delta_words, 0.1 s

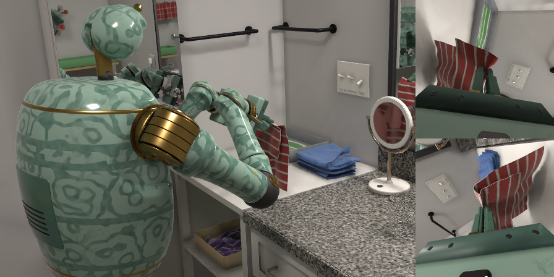R 159 416 1562, 57 46 68, -45 87 -21, 2. L 89 422 1695, 65 49 58, 44 -87 24, 8. Base. Camera 1508, -2 28 96, 100 7 0

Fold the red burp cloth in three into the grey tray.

R right 13 up 22 away 8 tipaway 3 tipright 6 close 2 L right 15 up 22 away 10 tipaway 3 tipright 5 close 3 B500500500
